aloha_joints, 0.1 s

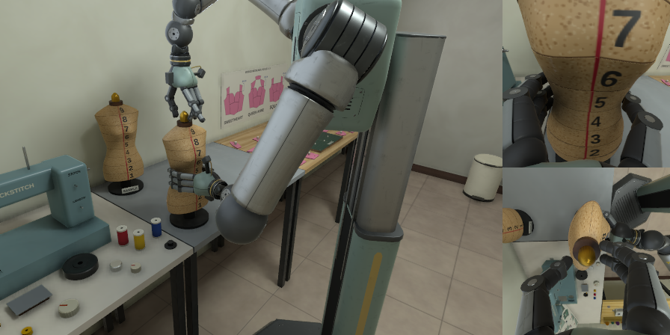R joints 126 36 -125 122 -65 19 19, 453 -183 386, -1 0 -100, -88 48 1, 42, tips 0 -31 145, 23 28 146, 0 29 147, -23 98 133. L joints 27 13 -104 83 54 -8 123, 442 -180 186, 74 -67 -4, -67 -74 0, 100, tips 0 62 146, 23 -60 147, 0 -55 148, -23 -60 147. Torso joints 861. Base. Camera 183 822 674, 4 -91 -41, -100 -7 5
[0.469, 0.218, -1.815, 1.456, 0.946, -0.144, 2.149, 0.79, 0.000, 0.062, 0.146, 0.023, -0.060, 0.147, 0.000, -0.055, 0.148, -0.023, -0.060, 0.147, 2.204, 0.626, -2.180, 2.122, -1.135, 0.326, 0.339, 0.33, 0.000, -0.031, 0.145, 0.023, 0.028, 0.146, 0.000, 0.029, 0.147, -0.023, 0.098, 0.133, 0.861, 0.000, 0.000, 0.000]

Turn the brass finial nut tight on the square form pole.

[0.470, 0.219, -1.815, 1.459, 0.946, -0.145, 2.147, 0.68, 0.000, 0.027, 0.145, 0.023, -0.040, 0.149, 0.000, -0.041, 0.148, -0.023, -0.039, 0.148, 2.235, 0.608, -2.216, 2.132, -1.100, 0.336, -0.006, 0.33, 0.000, -0.031, 0.145, 0.023, 0.028, 0.146, 0.000, 0.029, 0.147, -0.023, 0.102, 0.129, 0.861, 0.000, 0.000, 0.000]
